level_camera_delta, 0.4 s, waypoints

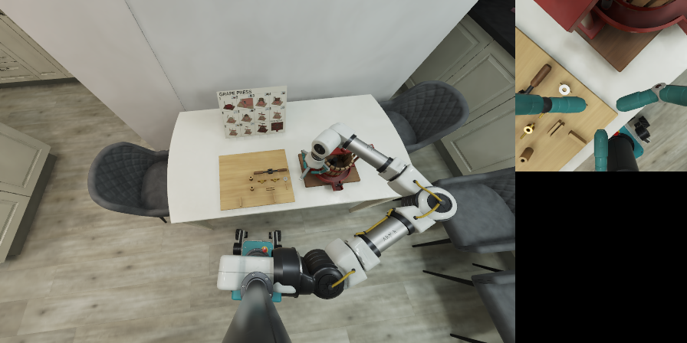R 250 835 341, 1 100 -1, 33 -1 -94, 36, tips 0 -24 167, 21 12 168, -21 12 167. Base. Camera 1771, 0 92 39, 100 1 0

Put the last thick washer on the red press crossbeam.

R419605527501470501499t500500500i500500500m500500500 B500500500
